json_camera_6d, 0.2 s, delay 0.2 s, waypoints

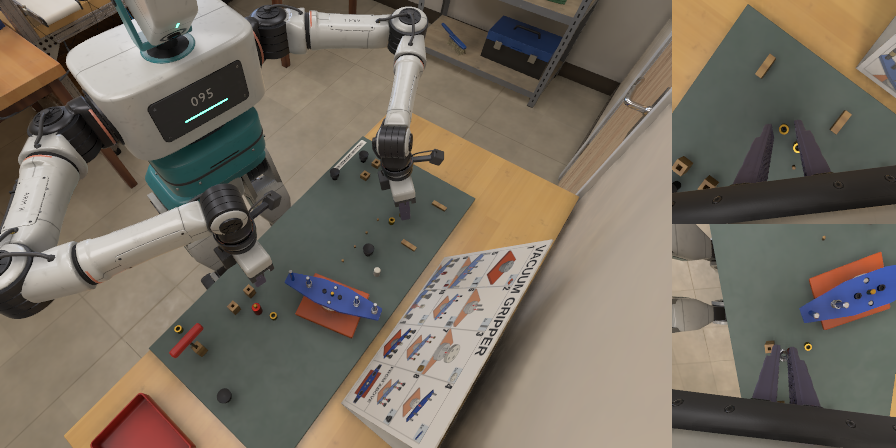R -166 110 797, 1 51 86, 63 67 -40, 12. L 173 -39 976, 22 48 85, 12 85 -51, 32. Base. Camera 863, -2 -52 -86
{"right": {"position": [-0.166, 0.110, 0.797], "rotation": [0.779, -0.541, 0.316, 0.627, 0.667, -0.404], "gripper": 0.012}, "left": {"position": [0.173, -0.039, 0.976], "rotation": [0.967, -0.214, -0.135, 0.116, 0.850, -0.513], "gripper": 0.032}, "base": [0.000, 0.000, 0.000]}

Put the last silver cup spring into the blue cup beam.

{"right": {"position": [-0.103, 0.084, 0.775], "rotation": [0.913, -0.354, 0.202, 0.407, 0.780, -0.475], "gripper": 0.000}, "left": {"position": [0.173, -0.039, 0.976], "rotation": [0.968, -0.214, -0.135, 0.116, 0.850, -0.514], "gripper": 0.032}, "base": [0.000, 0.000, 0.001]}
